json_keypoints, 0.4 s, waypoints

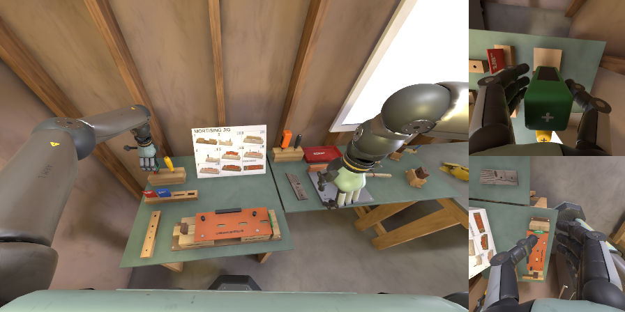R 380 -287 1210, 0 -1 -100, -96 -29 0, 30, tips 0 -25 145, 23 23 146, 0 23 146, -23 23 146. L 662 440 1013, -1 15 -99, 99 11 1, 58, tips 0 39 145, 23 -37 147, 0 -37 147, -23 -37 147. Base. Camera 136 1 1648, 68 1 -74, 1 -100 0
{"right": {"points": [379.9, -285.5, 1329.5, 403.7, -279.3, 1209.5, 356.2, -293.9, 1209.6], "thumb": [0.0, -24.8, 144.6], "index": [23.0, 23.1, 146.3], "middle": [0.0, 22.6, 146.4], "ring": [-23.0, 22.9, 146.5]}, "left": {"points": [662.6, 422.0, 1131.3, 700.4, 444.3, 1013.1, 623.1, 436.1, 1012.4], "thumb": [0.0, 38.9, 145.1], "index": [23.0, -36.7, 146.9], "middle": [0.0, -36.5, 146.8], "ring": [-23.0, -36.7, 146.6]}, "base": [0.0, 0.0, 0.000]}

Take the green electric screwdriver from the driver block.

{"right": {"points": [379.9, -285.5, 1329.5, 403.7, -279.3, 1209.4, 356.1, -293.9, 1209.6], "thumb": [0.0, -25.1, 144.7], "index": [23.0, 23.2, 146.2], "middle": [0.0, 22.8, 146.2], "ring": [-23.0, 23.3, 146.3]}, "left": {"points": [662.8, 422.1, 1132.2, 696.1, 443.9, 1013.9, 627.6, 436.7, 1013.3], "thumb": [0.0, 33.9, 145.1], "index": [23.0, -31.7, 146.9], "middle": [0.0, -31.5, 146.8], "ring": [-23.0, -31.7, 146.6]}, "base": [0.1, -0.1, 0.000]}
